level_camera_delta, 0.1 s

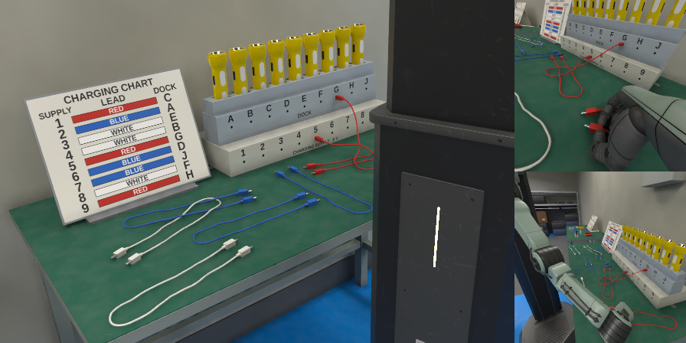R 507 602 1483, -21 91 -36, -86 0 50, 0, tips 23 40 128, 26 67 130, 8 52 84, -14 48 75. Base. Camera 599, -3 40 92, 100 7 0

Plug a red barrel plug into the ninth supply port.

R500500500500500500499t501508497i500492497m500500496r500500497 B500500500
